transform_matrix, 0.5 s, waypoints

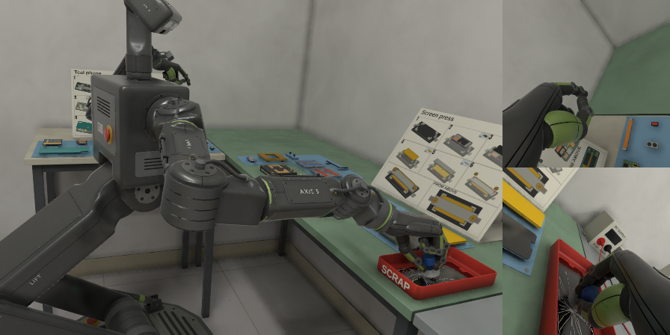R 370 -647 30, 32 -32 -89, 82 -37 43, 4, tips 15 37 123, 24 56 125, 6 57 125, -10 43 56, -22 42 51. L 326 469 231, 31 15 -94, -85 -39 -34, 0, tips 33 -78 94, 29 -110 121, 5 -40 64, -10 -37 59, -22 -38 55. Base. Camera -331 -1019 403, 55 78 -28, 83 -55 8
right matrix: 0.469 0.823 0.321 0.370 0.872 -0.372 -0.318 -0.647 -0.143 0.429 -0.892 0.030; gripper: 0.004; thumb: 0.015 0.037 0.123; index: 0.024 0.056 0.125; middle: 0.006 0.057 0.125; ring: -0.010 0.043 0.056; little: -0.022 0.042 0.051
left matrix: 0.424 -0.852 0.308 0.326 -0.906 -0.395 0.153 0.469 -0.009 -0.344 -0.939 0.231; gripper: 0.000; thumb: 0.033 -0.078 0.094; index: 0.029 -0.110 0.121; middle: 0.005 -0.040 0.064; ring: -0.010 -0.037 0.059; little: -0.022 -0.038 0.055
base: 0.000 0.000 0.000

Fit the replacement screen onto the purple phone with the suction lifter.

right matrix: 0.572 0.765 0.295 0.380 0.816 -0.494 -0.301 -0.635 -0.085 0.413 -0.907 0.075; gripper: 0.000; thumb: 0.018 0.054 0.117; index: 0.022 0.048 0.122; middle: 0.005 0.045 0.119; ring: -0.010 0.044 0.056; little: -0.021 0.042 0.051
left matrix: 0.424 -0.852 0.308 0.326 -0.906 -0.395 0.154 0.467 -0.010 -0.344 -0.939 0.231; thumb: 0.033 -0.078 0.095; ring: -0.010 -0.037 0.058
